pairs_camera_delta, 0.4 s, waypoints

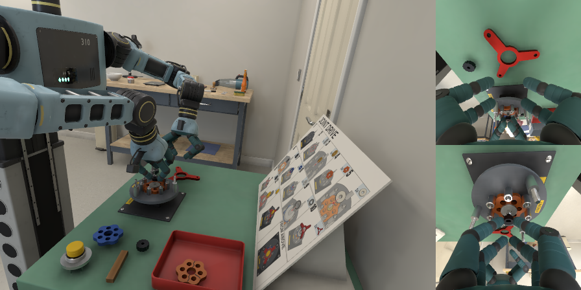R -164 70 679, 4 67 74, -98 -13 17, 13, tips 19 -14 132, 19 15 131, -19 9 129, -19 -9 129. L -123 45 810, -18 98 2, 95 18 -26, 39, tips 19 28 112, 19 -27 112, -19 -27 111, -19 27 112. Base. Camera 403, 9 -94 -34

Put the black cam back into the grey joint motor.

R: position x=+0 y=+6 z=+2 rotation rx=+0.1 ry=+0.5 rz=-0.3 grip=-13 thumb thumb_x=+0 thumb_y=+4 thumb_z=-1 index index_x=+0 index_y=-6 index_z=-2 middle middle_x=+0 middle_y=-1 middle_z=-1 ring ring_x=+0 ring_y=+1 ring_z=-1 | L: grip=+1 thumb thumb_x=+0 thumb_y=+0 thumb_z=+0 index index_x=+0 index_y=+0 index_z=+0 middle middle_x=+0 middle_y=+0 middle_z=+1 ring ring_x=+0 ring_y=+0 ring_z=+1 | base forward=+0 left=+0 turn_left=+0.0
